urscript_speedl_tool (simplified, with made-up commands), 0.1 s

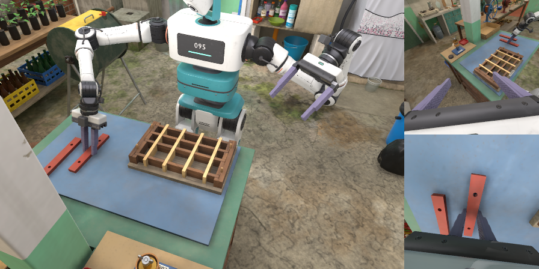R -445 813 768, -13 94 -32, 93 1 -36, 31. L 287 509 696, -65 64 -41, -54 0 84, 128. Base. Camera 1701, 1 68 73, 100 -2 0

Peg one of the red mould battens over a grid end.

right: speedl(in_tool([-0.006, 0.018, -0.053, 0.00, 0.00, 0.00]), a=5)
right: rq_move(254)
left: speedl(in_tool([0.000, 0.000, 0.000, 0.00, 0.00, 0.00]), a=5)
left: rq_move(0)
set_base([0.000, 0.000, 0.00])
